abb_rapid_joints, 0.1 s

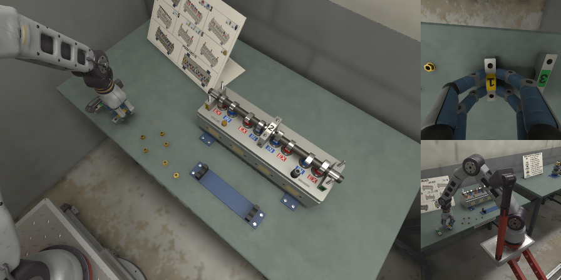R joints -34 39 109 0 32 -61, 694 300 904, 1 0 -100, -9 100 0, 12, tips 19 -14 146, 18 14 146, -18 14 146, -18 -13 146. Torso joints 470. Base. Camera 558 -249 1639, 32 28 -91, 65 -76 -1
MoveAbsJ [-34.2,39.3,108.8,-0.1,31.7,-61.1], vmax, fine, tool0;
g_MoveTo 11.7;
Set_thumb [18.5,-13.8,145.6];
Set_index [18.4,13.9,145.8];
Set_middle [-18.4,14.3,146.1];
Set_ring [-18.4,-13.3,145.9];
Set_torso [469.9];
Set_base [0.0,0.0,0.0];

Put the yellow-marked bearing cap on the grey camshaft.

MoveAbsJ [-33.6,38.2,108.7,-0.1,32.8,-61.6], vmax, fine, tool0;
g_MoveTo 0.6;
Set_thumb [18.5,6.3,135.3];
Set_index [18.4,-17.1,128.2];
Set_middle [-18.4,-17.4,128.3];
Set_ring [-18.4,18.2,128.6];
